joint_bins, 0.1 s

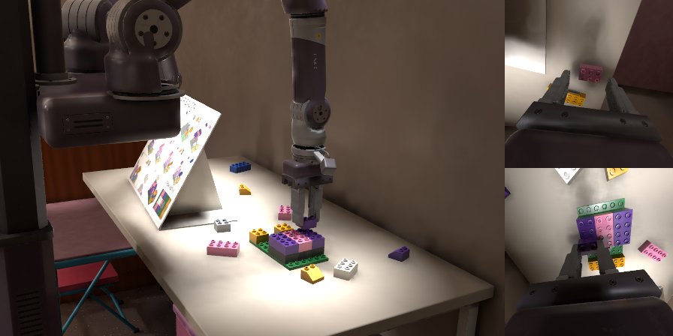R joints 2 44 36 96 -3 5 -91, 392 -202 77, 0 -1 -100, -100 -3 0, 30. L joints 48 65 19 69 0 28 -50, 373 530 60, 0 0 -100, 3 100 0, 67. Torso joints 834. Base. Camera -232 -1086 481, 47 84 -27, 88 -48 2

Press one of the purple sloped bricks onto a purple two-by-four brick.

128 129 128 127 127 128 129 56 128 128 128 128 128 128 128 183 128 128 128 128
